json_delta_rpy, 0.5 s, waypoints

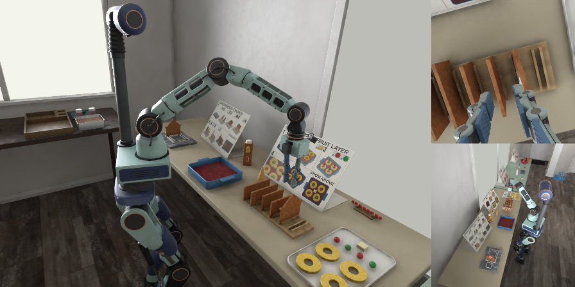R 549 -304 187, 3 1 -100, 28 -96 0, 30. Base. Camera -17 -1134 731, 27 88 -38, 96 -27 3

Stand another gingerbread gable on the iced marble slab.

{"arm": {"position": {"x": -2.0, "y": -41.2, "z": -4.9}, "rotation": {"roll": -1.1, "pitch": 2.1, "yaw": -0.6}}}
